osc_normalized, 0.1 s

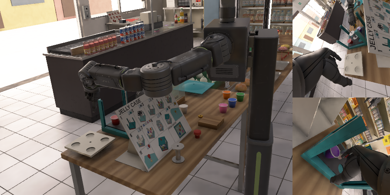R 536 -118 98, 28 2 -96, 28 96 10, 45, tips 13 0 104, 13 79 105, 5 36 62, -9 34 55, -18 33 49. L 555 336 295, 15 7 -99, -43 90 0, 43, tips 13 -1 105, 13 -77 106, 5 -37 62, -9 -34 56, -18 -32 50. Base. Camera -82 1285 763, 36 -86 -37, -93 -36 -8

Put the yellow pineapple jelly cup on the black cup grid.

[0.012, -0.033, -0.005, 0.014, 0.014, -0.109, -0.11, 0.000, 0.000, 0.000, 0.000, 0.000, 0.000, 0.000, 0.000, 0.000, 0.000, 0.000, 0.000, 0.000, 0.000, 0.000, 0.000, 0.000, 0.000, 0.000, 0.000, 0.000, -0.07, 0.000, 0.000, 0.000, 0.000, 0.000, 0.000, 0.000, 0.000, 0.000, 0.000, 0.000, 0.000, 0.000, 0.000, 0.000, 0.000, 0.000, 0.000]
